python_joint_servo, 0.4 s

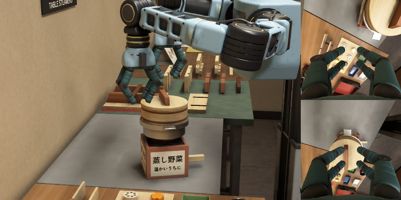R joints 101 -2 -84 92 -80 94 85, 346 111 1142, 1 1 -100, -99 -17 -2, 26, tips 19 -21 131, 19 21 131, -19 21 131, -19 -21 131. L joints 92 69 -80 113 -85 100 -119, 430 294 1120, 0 0 -100, -96 -29 0, 25, tips 18 21 131, 19 -20 131, -19 -21 131, -19 20 131. Torso joints 787. Base. Camera 424 1561 1471, -2 -96 -27, -100 2 -1
right.servo_j([1.765, -0.035, -1.467, 1.600, -1.391, 1.645, 1.485])
right.gripper.move(0.026)
right.move_thumb(0.019, -0.021, 0.131)
right.move_index(0.019, 0.021, 0.131)
right.move_middle(-0.019, 0.021, 0.131)
right.move_ring(-0.019, -0.021, 0.131)
left.servo_j([1.606, 1.202, -1.399, 1.973, -1.481, 1.751, -2.069])
left.gripper.move(0.025)
left.move_thumb(0.018, 0.021, 0.131)
left.move_index(0.019, -0.020, 0.131)
left.move_middle(-0.019, -0.021, 0.131)
left.move_ring(-0.019, 0.020, 0.131)
torso.move(0.787)
base.move(0.000, 0.000, 0.000)

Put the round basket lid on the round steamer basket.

right.servo_j([1.784, 0.225, -1.398, 1.892, -1.305, 1.705, 1.536])
right.move_thumb(0.019, -0.022, 0.131)
right.move_index(0.019, 0.022, 0.131)
right.move_middle(-0.019, 0.022, 0.131)
left.servo_j([1.605, 1.206, -1.399, 1.972, -1.482, 1.750, -2.074])
left.move_index(0.019, -0.021, 0.131)
left.move_middle(-0.019, -0.020, 0.131)
